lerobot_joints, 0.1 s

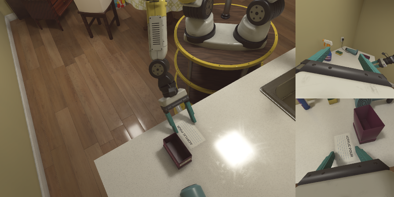R joints 19 34 12 113 70 21 57, 674 -113 17, 48 48 -73, 71 -70 0, 79. L joints 51 -2 -5 144 100 74 26, 483 316 269, 95 -30 -7, -31 -95 -4, 110. Camera 1065 -72 785, -52 -24 -82, -27 96 -11
{"right_j1.pos": 18.9, "right_j2.pos": 34.0, "right_j3.pos": 11.8, "right_j4.pos": 112.9, "right_j5.pos": 70.2, "right_j6.pos": 21.0, "right_j7.pos": 57.4, "right_grip.pos": 72, "left_j1.pos": 50.7, "left_j2.pos": -1.8, "left_j3.pos": -4.7, "left_j4.pos": 144.3, "left_j5.pos": 100.1, "left_j6.pos": 73.8, "left_j7.pos": 25.7, "left_grip.pos": 100}

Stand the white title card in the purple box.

{"right_j1.pos": 18.7, "right_j2.pos": 33.9, "right_j3.pos": 11.7, "right_j4.pos": 112.9, "right_j5.pos": 70.0, "right_j6.pos": 21.0, "right_j7.pos": 57.7, "right_grip.pos": 68, "left_j1.pos": 50.7, "left_j2.pos": -1.8, "left_j3.pos": -4.7, "left_j4.pos": 144.3, "left_j5.pos": 100.1, "left_j6.pos": 73.9, "left_j7.pos": 25.7, "left_grip.pos": 100}
